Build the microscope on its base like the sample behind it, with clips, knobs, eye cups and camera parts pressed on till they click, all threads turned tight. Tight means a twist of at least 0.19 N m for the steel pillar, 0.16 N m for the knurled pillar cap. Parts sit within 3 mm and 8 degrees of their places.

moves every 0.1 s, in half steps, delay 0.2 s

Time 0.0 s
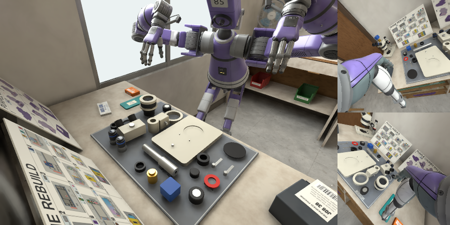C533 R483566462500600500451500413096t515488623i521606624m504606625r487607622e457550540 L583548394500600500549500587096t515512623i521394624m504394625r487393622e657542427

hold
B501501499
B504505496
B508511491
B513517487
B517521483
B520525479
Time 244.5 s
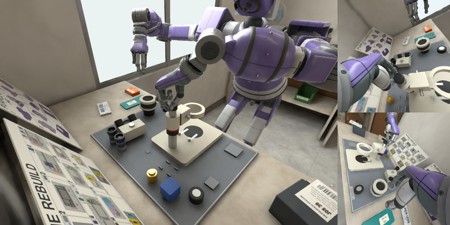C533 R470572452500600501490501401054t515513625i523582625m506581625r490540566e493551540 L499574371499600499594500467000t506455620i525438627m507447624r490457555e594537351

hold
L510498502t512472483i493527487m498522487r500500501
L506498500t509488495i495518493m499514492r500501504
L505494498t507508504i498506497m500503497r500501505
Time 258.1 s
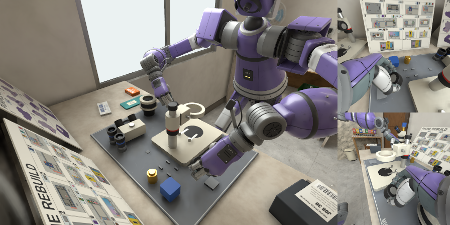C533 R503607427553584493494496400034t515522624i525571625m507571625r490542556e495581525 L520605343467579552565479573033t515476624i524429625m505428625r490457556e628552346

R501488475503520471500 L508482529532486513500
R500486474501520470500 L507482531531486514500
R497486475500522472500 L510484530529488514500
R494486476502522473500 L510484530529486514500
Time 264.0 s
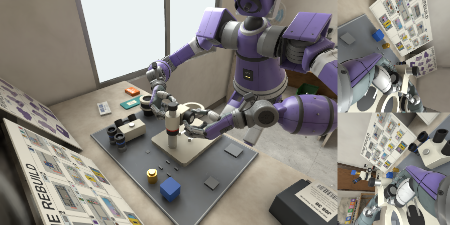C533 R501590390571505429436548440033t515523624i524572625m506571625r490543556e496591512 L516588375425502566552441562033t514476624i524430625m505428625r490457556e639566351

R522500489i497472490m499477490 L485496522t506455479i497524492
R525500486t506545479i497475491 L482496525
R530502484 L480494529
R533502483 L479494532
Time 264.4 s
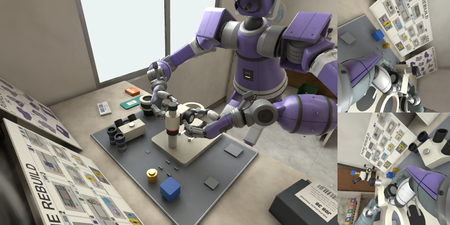C533 R501590390570506429436548441032t514524624i526571625m505570624r490543556e497591512 L516588376424503565551441562032t514476624i523430625m505428624r490457556e639567351

R498500499500500500500 L500500500500500500500
R497500501500498500500 L503500499501502503500
hold
hold
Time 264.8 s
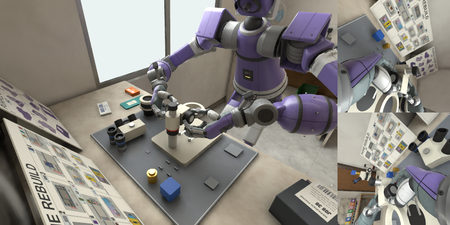C533 R502590390570506429436548440032t514524624i526572625m505570625r490543556e497591512 L516588376424503565551441562032t515476624i523430625m505428625r490457556e639567351

hold
hold
R500500500500500500500t504533488i496482496m501484494 L499500502500502500500t503466487i498517495m501517494
Rt501510498i499495499m500495499 Lt501490498i500505499m500505499
Rt500499500i500501500m499500500 Lt500501500i500499500m500499500
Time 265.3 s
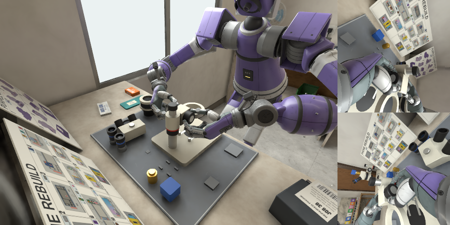C533 R502590390571505429436548440032t514524624i526572625m505570625r490543556e497591512 L516588376424502565552441562032t515476624i523430625m505428625r490457556e639567351

Rt500499500i500501500m500501500 Lt500501500i500499500
Rt500499500i500501500m500501500 Lt500501500i499498500m500498500
Rt500499500i500502500m500502500 Lt500501500i499498500m500498500
Rt500493500i500506500m500506500r500499502 Lt500507499i500494500m500494500r500501502
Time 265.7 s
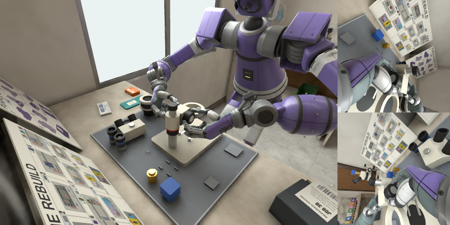C533 R502590390570505429436548440037t514521624i526575625m505572626r490543556e497591512 L516588376425502566552441562038t515479624i523427625m505425625r490457556e639567351

Rt501488500i499510500m501512499r500499505 Lt500511500i500488500m501489500r500501505
Rt501491500i498507500m501508499r500499505 L500500500t500508500i500491500m501492500r500503506
Rt501496500i498502500m501503500r500499505 Li500497500m501497500r500502506
Ri499498500r500499505 Lt500500501i500502500m501502500r500501505
Rt500501500i499498500r500499504 Lt500499500
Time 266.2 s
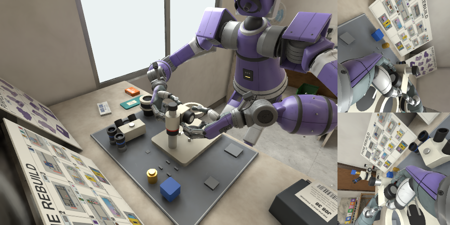C533 R502590390570506429436548440057t515511624i525583625m505583625r490542560e497591511 L516588376425502566552441562057t515489624i523416625m505416625r490460561e639567351

Rr500499503 Lt500499500
Lm500501500r500500501
hold
hold
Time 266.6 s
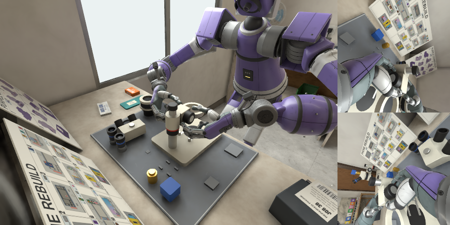C533 R502590390570506429436548440055t515512624i524582625m506582625r490540566e497591511 L516588376425502566552441562054t515488624i523419625m506418625r490460566e639567351

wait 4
R497502503 L503500497
R486502514 L513500488
R473500524500498500500t500501500 L526500478500502500500
R466498521502496507500t500507500i500497500m500497499 L531498476494504500500
R463498513503492514500t500501500i500499500m501499499 L531494476488508497500
R464500503505488521500t501508500i500496500m500496499r500500499 L527490481480514496500
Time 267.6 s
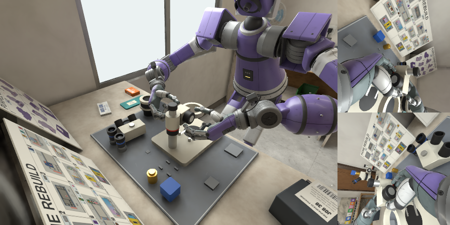C533 R498590393571506430436548440054t515513624i524581625m506582625r490540566e496589514 L520588373425503567553441562054t515488624i523419625m506418625r490460566e643561351

R463500496507484526500t500498500i500500501m500500501r500500501 L524488482474518496500e514460497
R462500492507482531500i500501500r500500501 L525486486469520496500e513474501
R463498490507482531500i500501500 L524486488469520496500
R465498490507482531500 L526486489472522495500
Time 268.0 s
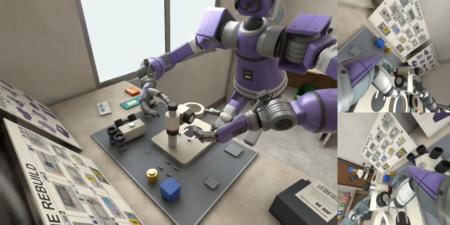C533 R490590394575521438435539435047t515517624i524579626m506579625r490540566e492586509 L526587369433516572558450565054t515488624i523419625m506418625r490460566e647553350

R462498492507482531500 L526486489472522495500
R463500490507482531500 L526486489469520496500
R465500490506482533500 L524486488469520496500
R465498490506482533500 L524486488470520495500
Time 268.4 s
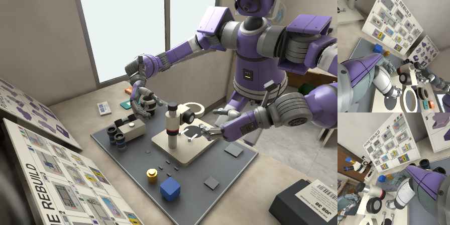C533 R482591392576542450437528427051t515514624i524580625m506580626r490540566e488582501 L532584366445535576567463565054t515488624i523419625m506418625r490460566e650551351

R465498490509482532500 L524486488470520495500
R465500490509484532500 L523486490469520496500
R465500490507484531500 L525486491469522496500
R465500490506482533500 L525486491472522495500
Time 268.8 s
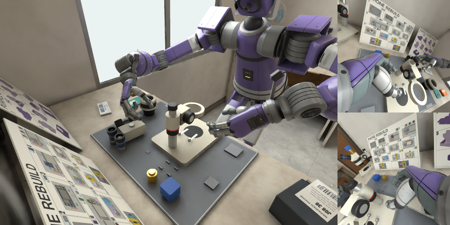C533 R474591391570562463442518420051t515514624i524580625m506580626r490540566e485577493 L538582364458553573575475561054t515488624i523419625m506418625r490460566e652549352

R467500491507482531500 L523486490472520495500
R467500491507482531500 L525486491469520496500
R467500491507482531500 L525488491470520495500
R467500491506482533500 L525486491470520495500
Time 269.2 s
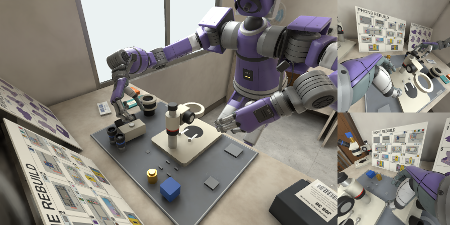C533 R466592389558578476451509413051t515514624i524580625m506580626r490540566e484571485 L544579361471570565583486553054t515488624i523419625m506418625r490460566e654547352

R467500491507484531500 L525486491471520497500
R467502491507482531500 L525488491471520497500
R469502492506482533500 L524488492472520495500
R471502491507482531500 L524488492472520495500
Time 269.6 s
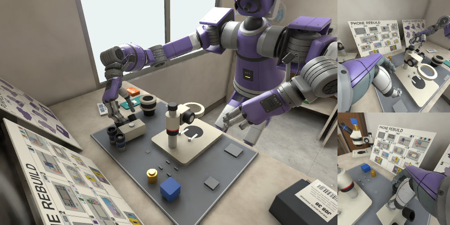C533 R458593388540591487462504408051t515514624i524580625m506580626r490540566e483566478 L550577359482585550590494542054t515488624i523419625m506418625r490460566e655545353

R471502491507482531500 L524486492470520495500
R475502492506482533500 L526488493470520495500
R479504494505484530500 L526490493471520497500
R481504495506486528500 L524488492471520497500
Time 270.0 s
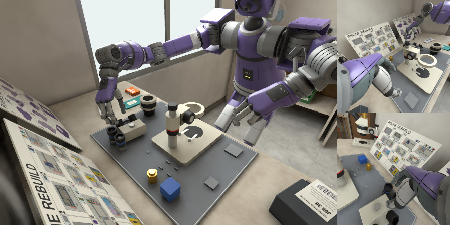C533 R451594386519598496475501403051t515514624i524580625m506580626r490540566e483562473 L556575356492594532596499529054t515488624i523419625m506418625r490460566e657543354

R483508495506488524500 L524488492470520495500
R481514495503492514500 L524490494474518496500
R482518497 L522492494478514496500
R487512499 L515496495482512497500
